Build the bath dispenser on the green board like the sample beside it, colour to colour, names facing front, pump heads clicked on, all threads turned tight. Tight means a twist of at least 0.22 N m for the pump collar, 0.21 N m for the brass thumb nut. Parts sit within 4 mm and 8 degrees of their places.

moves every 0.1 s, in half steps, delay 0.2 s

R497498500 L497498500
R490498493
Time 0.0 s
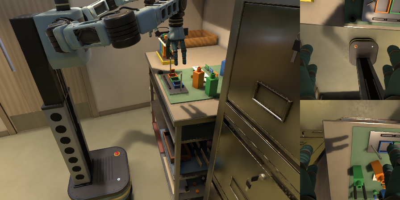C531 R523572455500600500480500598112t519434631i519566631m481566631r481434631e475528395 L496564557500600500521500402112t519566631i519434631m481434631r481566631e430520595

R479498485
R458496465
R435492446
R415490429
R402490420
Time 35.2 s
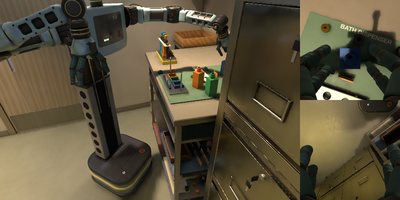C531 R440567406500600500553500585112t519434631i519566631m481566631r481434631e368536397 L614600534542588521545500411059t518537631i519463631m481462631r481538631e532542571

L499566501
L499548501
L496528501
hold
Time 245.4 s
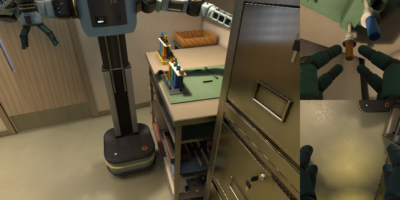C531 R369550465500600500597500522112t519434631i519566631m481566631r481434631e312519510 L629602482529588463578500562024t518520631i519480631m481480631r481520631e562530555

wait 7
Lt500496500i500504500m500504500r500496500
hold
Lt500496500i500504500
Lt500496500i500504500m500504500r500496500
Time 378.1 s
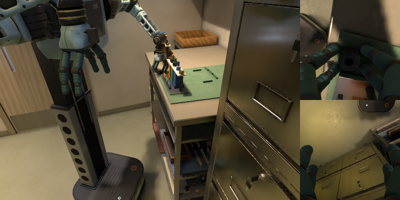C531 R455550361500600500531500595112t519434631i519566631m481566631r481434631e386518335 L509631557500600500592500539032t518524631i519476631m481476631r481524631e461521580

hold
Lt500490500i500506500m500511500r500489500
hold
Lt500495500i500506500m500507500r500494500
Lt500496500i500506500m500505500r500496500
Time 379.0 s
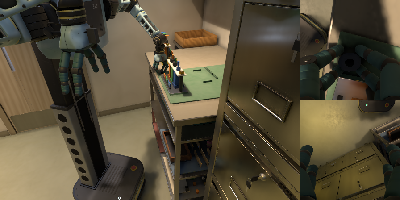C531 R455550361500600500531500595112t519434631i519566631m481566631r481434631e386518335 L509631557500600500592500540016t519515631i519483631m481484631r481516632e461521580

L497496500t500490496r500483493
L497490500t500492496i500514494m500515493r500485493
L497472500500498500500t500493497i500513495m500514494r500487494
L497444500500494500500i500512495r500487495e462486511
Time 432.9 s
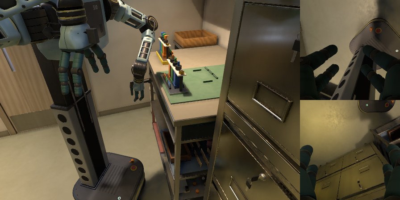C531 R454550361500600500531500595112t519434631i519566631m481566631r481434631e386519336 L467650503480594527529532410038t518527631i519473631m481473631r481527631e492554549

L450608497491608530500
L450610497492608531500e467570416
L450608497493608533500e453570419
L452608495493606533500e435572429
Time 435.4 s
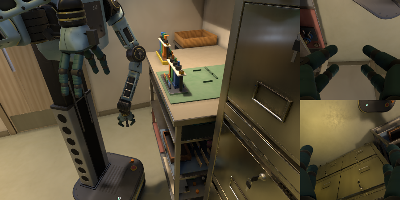C531 R454552361500600500531500595112t519434631i519566631m481566631r481434631e386521336 L446699501491590542402500479038t518527631i519473631m481473631r481527631e472585513

R499556501e499554501 L499558501e494556497
R499564501e496556501 L499568501e489560492
R497562503e497556500 L499564501e491558494
R497558503e499554501 L499558501e497556497
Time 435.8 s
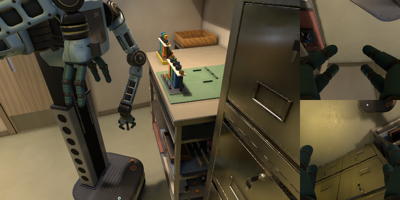C531 R454559361500600500531500595112t519434631i519566631m481566631r481434631e386526336 L447706501491590542402500479038t518527631i519473631m481473631r481527631e472591513

R499554504e500554500 L499556501e500554500
R499554504e500554500 L499556501e500556500
R499556504e500556500 L499558501e499556499
R499552504e500556500 L499554501e501554501
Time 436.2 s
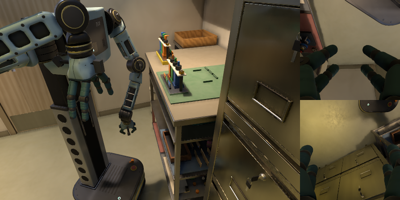C531 R454569361500600500531500595112t519434631i519566631m481566631r481434631e386536336 L447716501491590542402500479038t518527631i519473631m481473631r481527631e471601512

R497554503e500556500 L500554500e500554500
R497552503e500554500 L500552500e501554501
R499550501e500554500 L500552500e503554503
R500552503e501554499 L499554501e501556501
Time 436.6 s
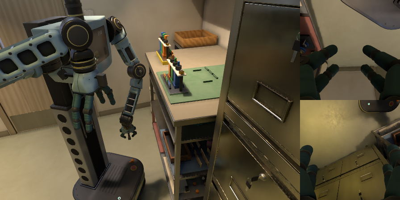C531 R454578361500600500531500595112t519434631i519566631m481566631r481434631e386545336 L446726501491590542402500479038t518527631i519473631m481473631r481527631e471610512

R500554503e500556500 L500558503e500556500
R499554504e500556500 L500556503e500556500
R497554503e500556500 L499556501e499556499
R497552503e500556500 L499552501e501554501
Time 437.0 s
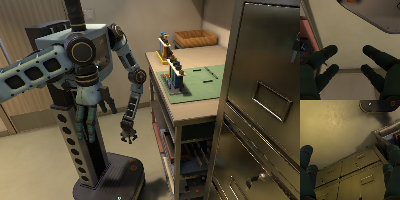C531 R454587361500600500531500595112t519434631i519566631m481566631r481434631e386554336 L447735501491590542402500479038t518527631i519473631m481473631r481527631e471619512

R497554503e500554500 L499554501e500554500
R499550501e500554500 L499552501e501554501
R500552503e500554500 L500554500e501554501
R500554503e500556500 L500556500e500556500
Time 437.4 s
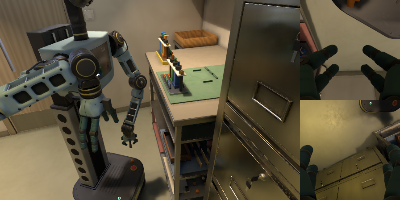C531 R454597361500600500531500595112t519434631i519566631m481566631r481434631e386563336 L446744501491590542402500479038t518527631i519473631m481473631r481527631e471628512

R499556504e500556500 L500558500e499556499
R497554503e500556500 L499554501e501554501
R497554503e500556500 L499554501e500554500
R497550503e500554500 L500552503e501552501
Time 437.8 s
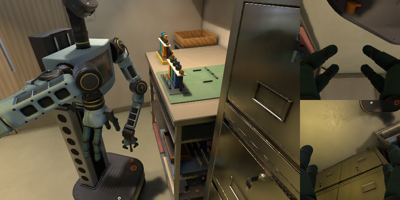C531 R454606361500600500531500595112t519434631i519566631m481566631r481434631e386572336 L447753501491590542402500479038t518527631i519473631m481473631r481527631e471638512

R500550503e500552500 L501554501e500552500
R500550503e500552500 L500552500e501552501
R499548501e503554500 L500548500e506552503
R499540501e504554499 L499540501e513548507
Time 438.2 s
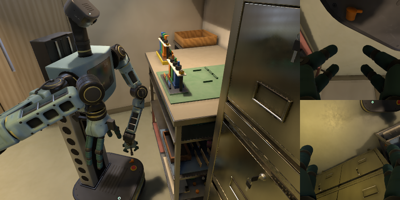C531 R454614361500600500531500595112t519434631i519566631m481566631r481434631e386581336 L446762501491590542402500479038t518527631i519473631m481473631r481527631e471646512

R497528503e504542499 L499530501e510538507
R497518503e503526500 L500520503e507524504
hold
hold
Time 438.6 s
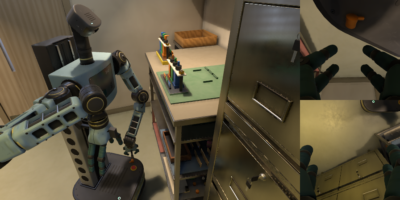C531 R454622361500600500531500595112t519434631i519566631m481566631r481434631e386590336 L446769501491590542402500479038t518527631i519473631m481473631r481527631e473654513

R500500503
hold
hold
hold
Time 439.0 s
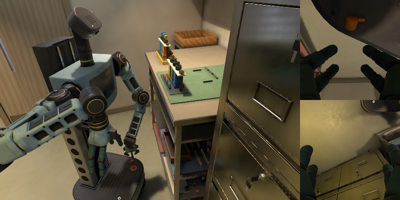C531 R454623361500600500531500595112t519434631i519566631m481566631r481434631e386591336 L447770502491590542402500479038t518527631i519473631m481473631r481527631e473656513

R499500501
R499508501e499508501 L499510501e497510500
R499522501e499522501 L499524501e499524501
R497534503e500536500 L499536501e500536500
R497536503e500540500 L500538500e501538501
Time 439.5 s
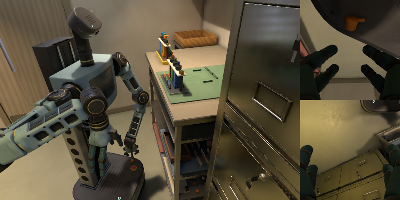C531 R454623361500600500531500595112t519434631i519566631m481566631r481434631e386591335 L447771502491590542402500479038t518527631i519473631m481473631r481527631e473656513

R499526501 L500526500e501526501
hold
hold
hold
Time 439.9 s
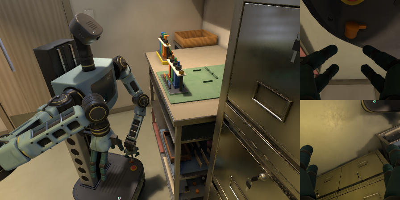C531 R454629361500600500531500595112t519434631i519566631m481566631r481434631e386597336 L446776501491590542402500479038t518527631i519473631m481473631r481527631e473661513

L500506500500506500500t500499499i500501500m500501500r500499500
L499510499500512500500
L500520497499518499500t500499500
L500526497499522499500
L500532497499518499500
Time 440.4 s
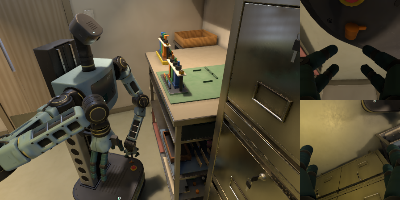C531 R454629361500600500531500595112t519434631i519566631m481566631r481434631e386597336 L447777501492590542401500483037t518526631i519474631m481474631r481526631e471663512

L500532500
L499528499
R499498504 L500522500
L500514500
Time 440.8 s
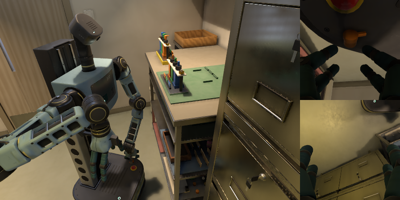C531 R454629361500600500531500595112t519434631i519566631m481566631r481434631e386597336 L447781501496590542400500492036t518526631i519474631m481474631r481526631e467664509

L499508501
hold
hold
hold
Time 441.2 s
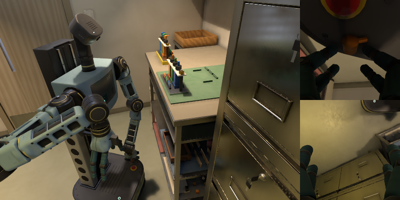C531 R454629361500600500531500595112t519434631i519566631m481566631r481434631e386597335 L447784501497591542400500492036t518526631i519474631m481474631r481526631e463665506

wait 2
Lt500488500i500511500m500512500r500489500
hold
Lt500495500i500505500m500505500r500495500
Lt500496498i500507498m500507498r500493498
Lt500492497i500512496m500511496r500488496
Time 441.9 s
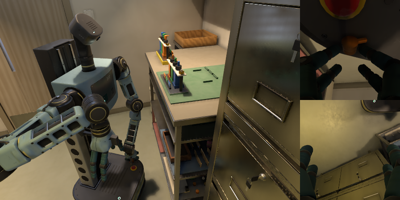C531 R454629361500600500531500595112t519434631i519566631m481566631r481434631e386597335 L447784501497591542400500492022t518518631i519480631m481481631r481520631e463665506

Lt500488496i500517494m500517494r500483494
Lm500513495
hold
Li500516494
